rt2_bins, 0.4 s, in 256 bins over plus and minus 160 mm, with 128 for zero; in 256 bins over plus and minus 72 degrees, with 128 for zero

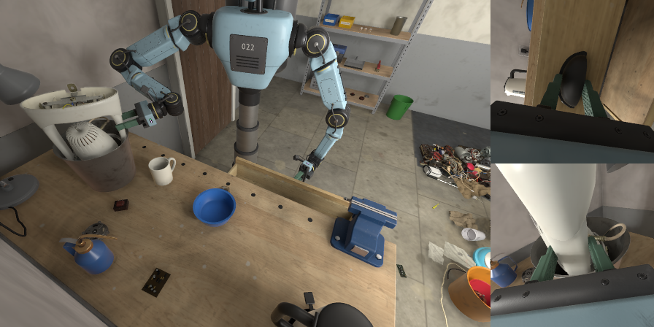R 390 -415 406, 63 -77 -14, -77 -63 0, 49. L 199 287 48, 85 -52 -12, -11 5 -99, 33. Camera 969 153 882, -71 -11 -70, -20 98 5

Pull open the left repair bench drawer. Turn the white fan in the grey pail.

0 141 142 128 128 129 111 164 106 134 128 128 128 128 255
